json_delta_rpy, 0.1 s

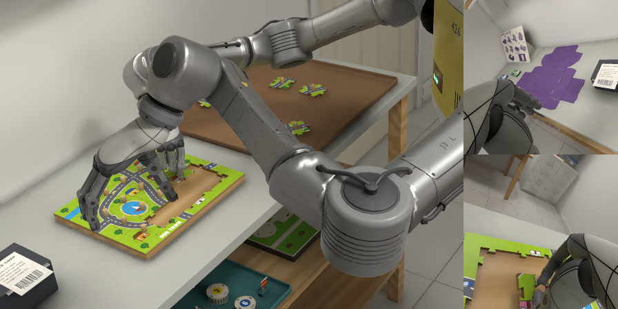R 645 -264 851, -1 2 -100, -25 97 3, 0, tips 18 39 122, 19 63 124, 7 47 74, -11 45 65. L 695 224 1110, -1 0 -100, -97 -26 1, 104, tips 9 10 133, 25 -112 135, 6 -113 135, -11 -113 131. Base. Camera 569 1200 1764, -3 -85 -52, -99 9 -10

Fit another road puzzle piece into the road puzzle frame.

{"right": {"position": {"x": 0.5, "y": 0.2, "z": -4.2}, "rotation": {"roll": 0.0, "pitch": 0.0, "yaw": 0.9}}, "left": {"position": {"x": -0.4, "y": 0.0, "z": 0.2}}}
